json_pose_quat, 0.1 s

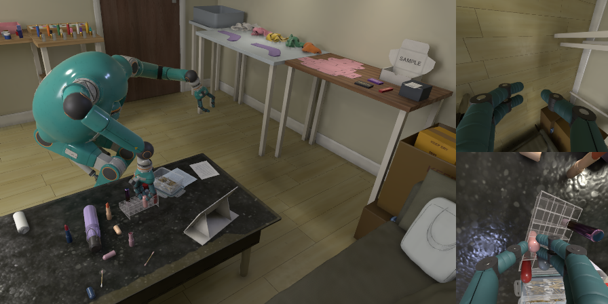R 435 -405 491, -5 1 -100, -93 37 5, 10, tips 0 -13 145, 12 14 147, -12 13 147. L 560 414 575, 47 19 -86, 67 56 48, 27, tips 0 23 145, 12 -21 146, -12 -21 146. Base. Camera 896 -1522 1438, -9 85 -51, 99 14 6
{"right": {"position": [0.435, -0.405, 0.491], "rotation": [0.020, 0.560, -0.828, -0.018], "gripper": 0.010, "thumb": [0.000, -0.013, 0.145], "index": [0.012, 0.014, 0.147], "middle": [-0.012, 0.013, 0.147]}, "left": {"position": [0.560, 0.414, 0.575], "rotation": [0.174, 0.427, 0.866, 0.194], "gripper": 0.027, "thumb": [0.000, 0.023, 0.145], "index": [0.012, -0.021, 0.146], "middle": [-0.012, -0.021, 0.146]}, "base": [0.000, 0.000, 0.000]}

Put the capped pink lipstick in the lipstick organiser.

{"right": {"position": [0.434, -0.404, 0.489], "gripper": 0.000, "thumb": [0.000, -0.003, 0.141], "index": [0.012, 0.006, 0.144], "middle": [-0.012, 0.005, 0.144]}, "left": {"gripper": 0.028, "thumb": [0.000, 0.024, 0.145], "index": [0.012, -0.022, 0.146], "middle": [-0.012, -0.022, 0.146]}}
